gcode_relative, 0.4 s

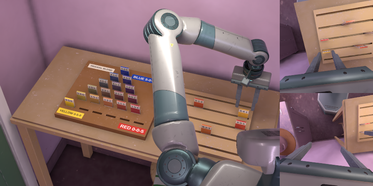R 680 -20 241, 0 0 -100, 0 100 0, 128. L 582 268 103, 0 0 -100, -28 96 0, 46. Base. Camera -500 -86 1316, 54 43 -72, 59 -81 -3

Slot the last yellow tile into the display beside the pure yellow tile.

T2 G91 G1 X0.9 Y-0.2 Z-34.8
